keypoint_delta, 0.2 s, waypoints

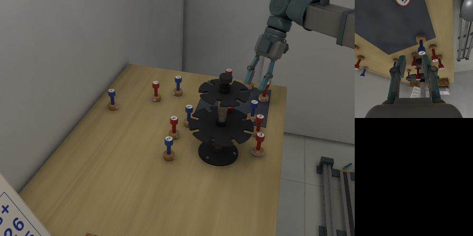R 241 552 956, -30 90 -30, 74 3 -67, 36. Base. Camera 664, 1 58 81, 100 -1 0

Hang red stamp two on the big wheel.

R540504556501500501501500501
